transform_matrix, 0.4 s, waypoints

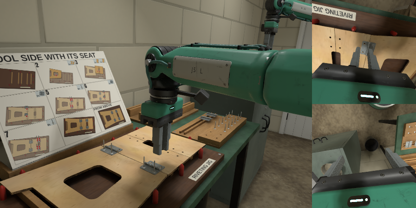R 458 -343 320, 0 0 -100, 0 100 0, 110. L 501 547 82, 0 0 -100, 1 100 0, 20. Base. Camera 218 972 338, 56 -78 -27, -81 -59 4
right matrix: -1.000 0.000 -0.002 0.458 0.000 1.000 -0.001 -0.343 0.002 -0.001 -1.000 0.320; gripper: 0.110
left matrix: -1.000 0.005 0.004 0.501 0.005 1.000 0.002 0.547 -0.004 0.002 -1.000 0.082; gripper: 0.020
base: 0.000 0.000 0.000

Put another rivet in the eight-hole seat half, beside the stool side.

right matrix: -1.000 0.000 -0.002 0.458 0.000 1.000 0.000 -0.343 0.002 0.000 -1.000 0.320
left matrix: -1.000 0.004 0.004 0.506 0.004 1.000 0.003 0.385 -0.004 0.003 -1.000 0.080
